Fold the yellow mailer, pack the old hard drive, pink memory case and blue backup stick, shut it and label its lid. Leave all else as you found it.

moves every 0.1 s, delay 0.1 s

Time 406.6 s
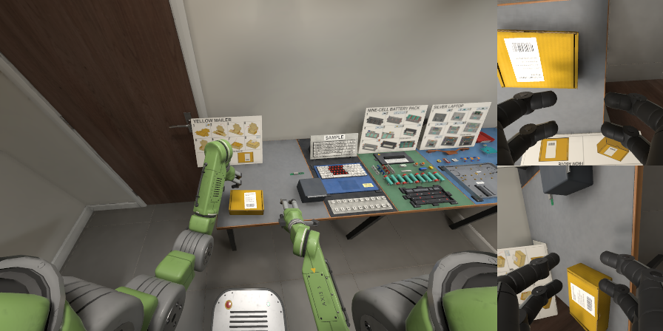C548 R541664336499566575501575434046t518469647i518531647m482530646r482470647e555629213 L475655364499598517400499500047t518532631i518468631m482468630r482532631e460627286

R456512505495501500500 L470478500501525504500
R447514506494501500500 L463474500500529505500
R447515506494501500500 L463474501500529506500
R448516507494501500500 L464475501500530506500
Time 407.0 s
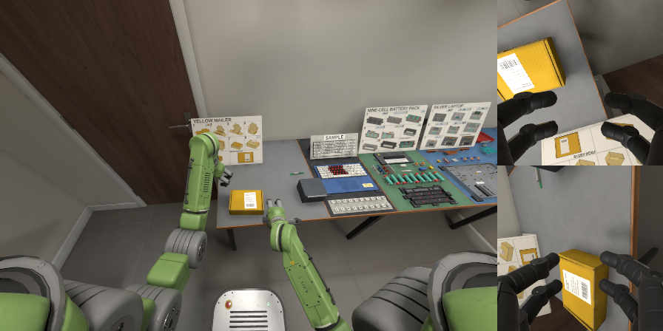C548 R524669338500571570499570429045t518469647i518531647m482530646r482470647e560633224 L463646364500598519406494533047t518532631i518468631m482468630r482532631e456624286

R451518508494500500500 L464474500501530506500
R457520510494500500500 L464474500501530506500
R464522512495500501500 L465474500500529507500
R473521514496499501500 L465474500500529507500
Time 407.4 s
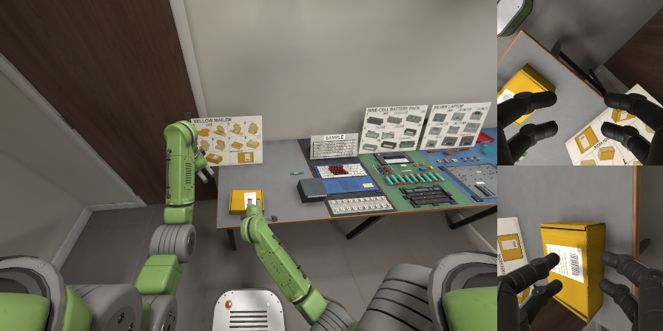C548 R504677342502577564499564423045t518469647i518531647m482530646r482470647e553636241 L447635365500598520430486570047t518532631i518468631m482468630r482532631e450615286

R483516515497499500500 L465474500501529506500
R492510517 L465473500501530506500
R499505519500499501500 L465473500501530506500
R502501526500498501500e496501506 L465473500501530506500e486463498
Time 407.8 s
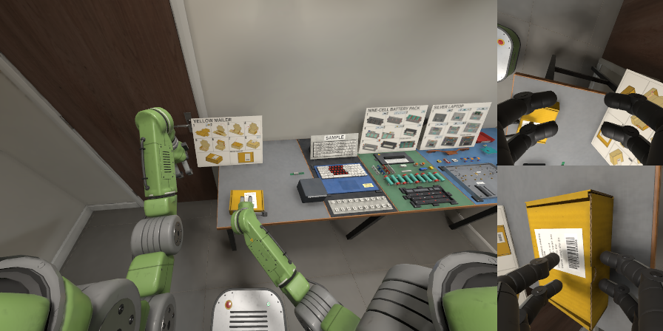C548 R498684349502579561499561421045t518469647i518531647m482531646r482470647e546637250 L432624365500598520468481593047t518532631i518468631m482468630r482532631e444604287

R502499533500498501500e487498523 L468476500501527506500e493476497
R501498540500498500500e491498516 L480484500501517504500e492482501
R501500543500497500500e485494532 Le497493501
R501499545500497500500
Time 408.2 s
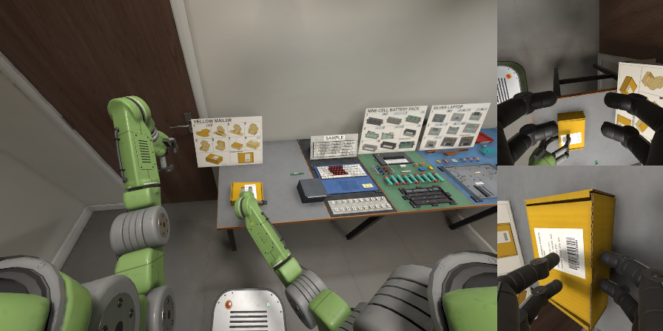C548 R498685365499579561501561421046t518469647i518531647m482531646r482470647e541637259 L421617366501598521500479598047t518532631i518468631m482468630r482532631e439593288

R501498545500497500500
R501499544500497500500
R500499543
R499499541501498500500
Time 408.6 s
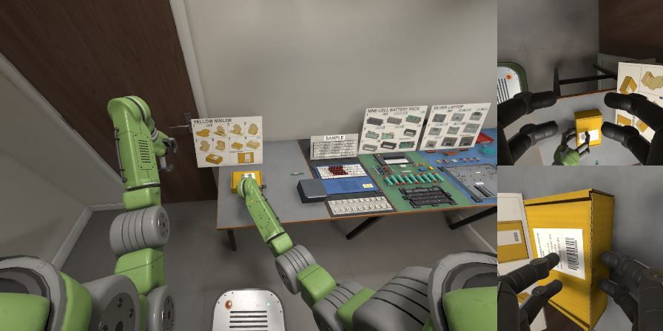C548 R498685384497580561505561421046t518469647i518531647m482531646r482470647e535633274 L421617366500598521500479598047t518532631i518468631m482468630r482532631e439593287

R499498538501497500500
R499498530
R500497520
R501491504500499501500
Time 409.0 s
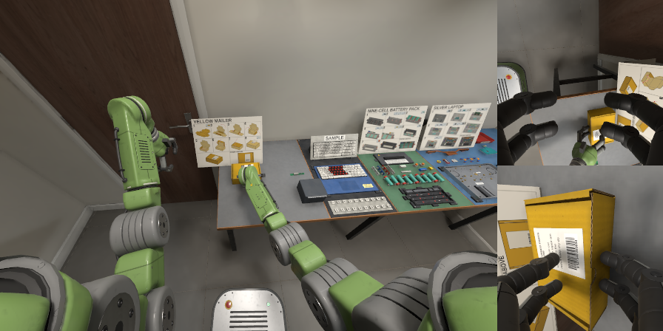C548 R497685399495579561507561421046t518469647i518531647m482531646r482470647e531626289 L421618366500598521500479598047t518532631i518468631m482468630r482532631e439593287

R502482491
R502471490
R501462494
R500458498
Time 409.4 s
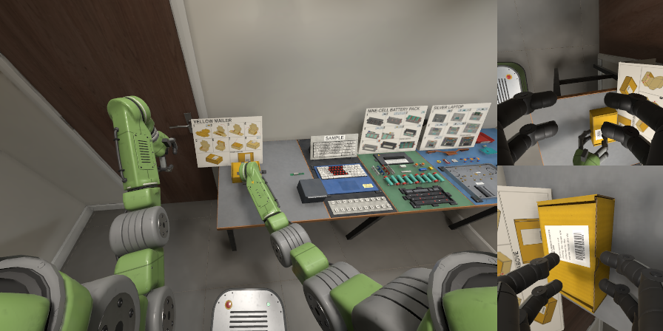C548 R498674398494579561507561421045t518469647i518531647m482531646r482470647e532625288 L421617366500598521500479598047t518532631i518468631m482468630r482532631e439593287

R500461499
R501476499
R501490499
hold
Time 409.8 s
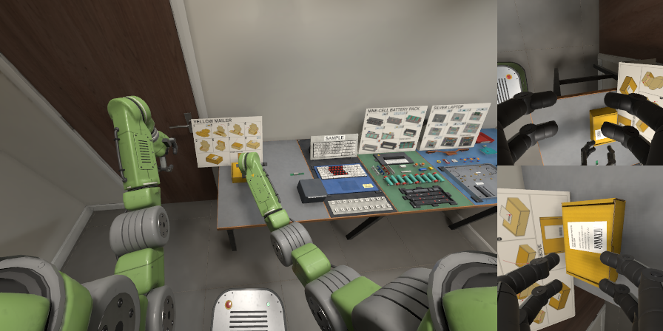C548 R498663398494579561507561421045t518469647i518531647m482531646r482470647e532623288 L421618366500598521500479598047t518532631i518468631m482468630r482532631e439593287

hold
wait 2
R501499498 L502499498
R502498498
L502499498
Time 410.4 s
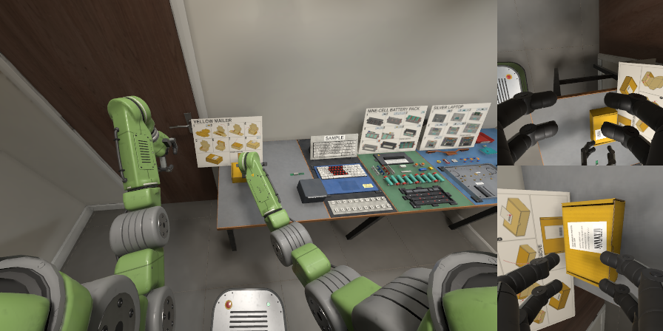C548 R498663397494579561507561421045t518469647i518531647m482531646r482470647e531623288 L421617365500598521500479598047t518532631i518468631m482468630r482532631e439593287

hold
hold
R521492491500511505500
R540484483500521511500
R549481479500525514500
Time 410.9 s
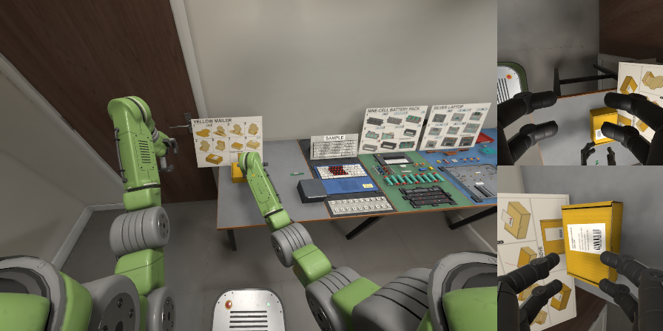C548 R501662396496579561501561421045t518469647i518531647m482531646r482470647e533624287 L421618365500598521500479598047t518532631i518468631m482468630r482532631e440593286

R550481479500526514500
R549481480499526513500
R548481481499526513500
R548481481499527513500
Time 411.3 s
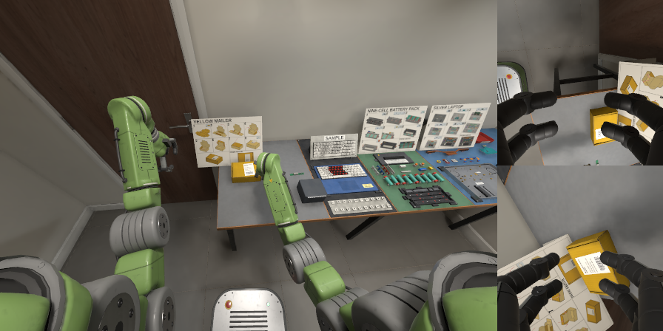C548 R524652387503579561455556430045t518469647i518531647m482531646r482470647e542628277 L421617365500598521500479598047t518532631i518468631m482468630r482532631e439593287

R548482481499527513500
R548481480499526513500
R549481480499526514500
R549481480499526514500
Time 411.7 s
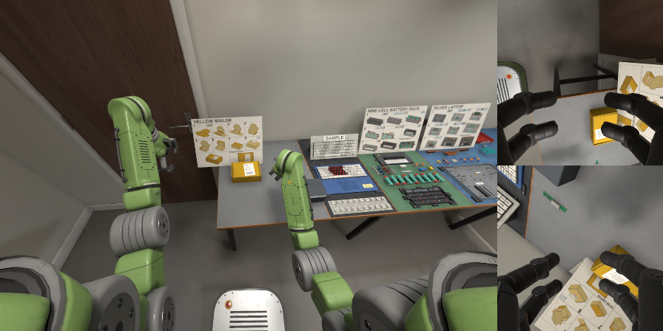C548 R542646379509581558426545450045t518469647i518531647m482531646r482470647e546628273 L421618365501598521500479598047t518532631i518468631m482468630r482532631e439593287

R550481480499527513500
R549480480499527513500
R548481481499526513500
R549481481499526513500
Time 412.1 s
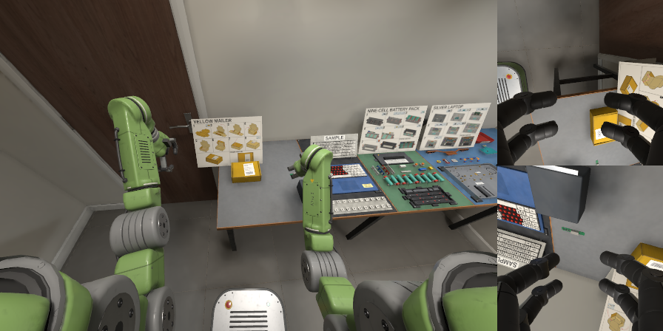C548 R562638371514583554405527483045t518469647i518531647m482531646r482470647e551627272 L421617365500598521500479598047t518532631i518468631m482468630r482532631e439593287

R549481480499526513500
R550480480499527514500
R546481482499525513500
R529488488499516508500
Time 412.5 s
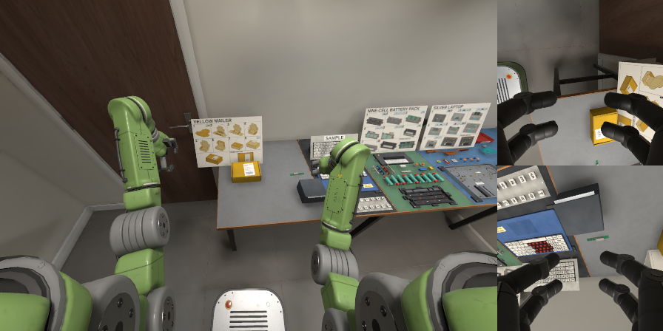C548 R583630363515587547402507520045t518469647i518531647m482531646r482470647e558623274 L421617365500598521500479598047t518532631i518468631m482468630r482532631e439593287

R511495495
hold
hold
hold
